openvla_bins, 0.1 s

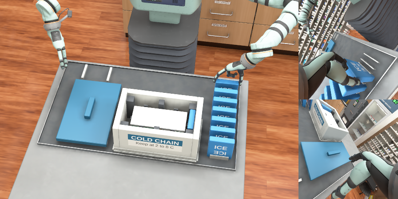R -340 -167 1943, -1 64 76, 29 73 -62, 81, tips 13 -16 101, 17 93 103, 3 95 103. L 331 -70 1986, 2 78 63, 96 15 -22, 47, tips 15 -10 106, 16 -29 61, 2 -109 101. Base. Camera 1579, 0 -65 -76

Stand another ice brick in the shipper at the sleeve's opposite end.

128 128 128 128 128 128 255 128 128 128 128 128 128 128 128 128 128 128 128 128 128 128 99 128 128 128 128 128 128 128 128 128 128 128 128
